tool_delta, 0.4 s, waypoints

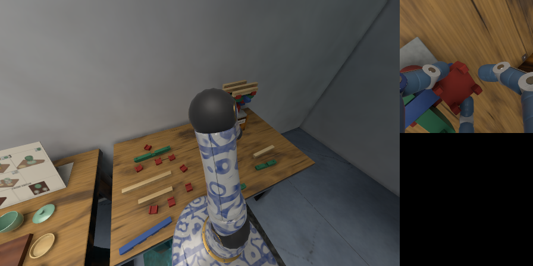R 97 618 518, -18 87 45, 65 -24 73, 41, tips 0 -30 146, 20 12 144, -27 16 147. Base. Head -24 45. Camera 803, 0 70 71, 100 0 0

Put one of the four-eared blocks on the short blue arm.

R496499509500501496485t500506498i500500500m506492498 B500500500
